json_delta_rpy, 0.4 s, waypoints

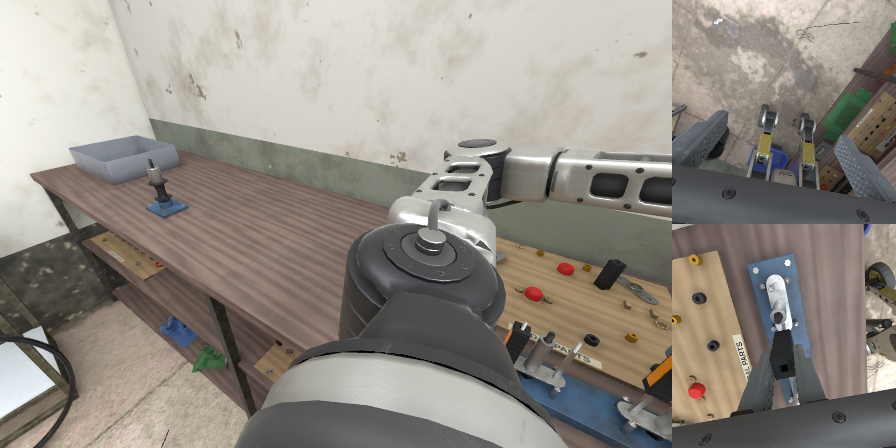R -280 -372 154, 0 0 -100, 29 96 0, 20. L 452 108 357, 0 0 -100, 0 -100 0, 110. Base. Head -74 32. Camera 64 -86 455, 23 -82 -52, -96 -27 0

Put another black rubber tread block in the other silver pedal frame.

{"right": {"position": {"x": 1.0, "y": 0.2, "z": -48.9}, "rotation": {"roll": 0.0, "pitch": 0.1, "yaw": 0.0}, "grip": 0.09}, "base": {"forward": 0.1, "left": 0.0, "turn_left": 0.0}, "head": {"pan": 0.1, "tilt": 0.0}}
